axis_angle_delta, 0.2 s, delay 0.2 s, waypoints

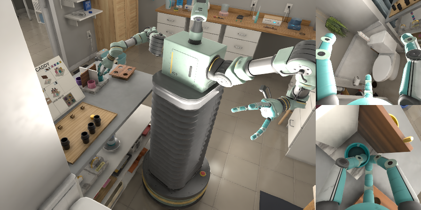R 165 -649 56, 38 -39 -84, -76 -65 -4, 2, tips 0 -12 147, 6 4 146, -5 4 145. L 197 397 320, 85 -48 -21, -53 -80 -29, 142, tips 0 82 147, 71 -41 147, -71 -41 147. Base. Camera 939 545 897, -60 -50 -63, -66 75 5

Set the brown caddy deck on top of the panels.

right position: 0.0 0.0 2.5; rotation: 0.09 0.99 -0.07 0.5; gripper: 1.8; thumb: 0.0 -0.6 -0.1; index: 0.9 0.4 0.0; middle: -1.0 0.4 0.1
left position: 0.0 0.0 0.0
base: 0.0 0.0 0.0
